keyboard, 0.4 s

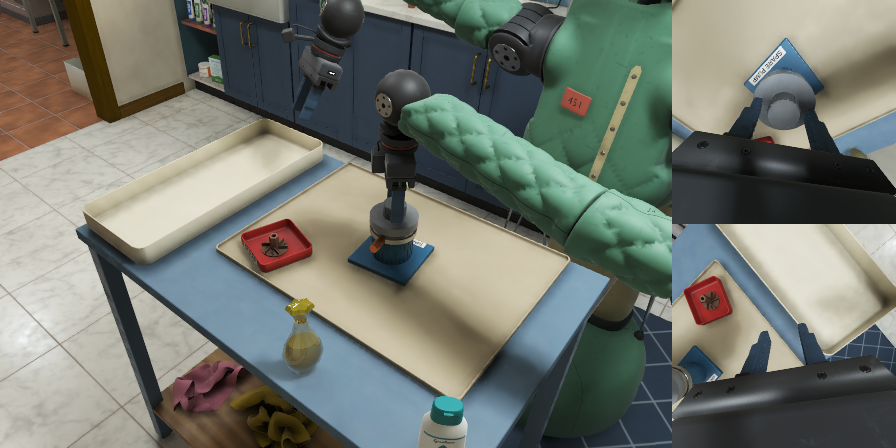R -77 529 1089, -41 90 -16, -37 0 93, 39. L 101 587 819, 0 100 0, 1 0 -100, 59. Camera 715, -1 61 79, 100 1 0

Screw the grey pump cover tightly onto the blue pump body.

L> d15 r46 s5 k1 j5
